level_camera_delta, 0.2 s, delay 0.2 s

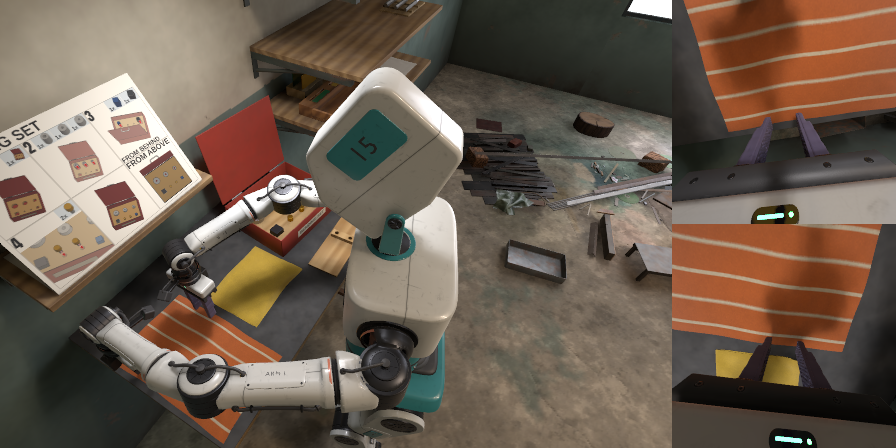R -362 986 555, 1 100 0, -87 1 50, 45. L -470 987 369, 1 100 0, 86 -1 -50, 45. Base. Camera 1039, 2 74 68, 100 -3 0

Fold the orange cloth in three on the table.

R497500500500500501500 L496500501500500501500 B500500500
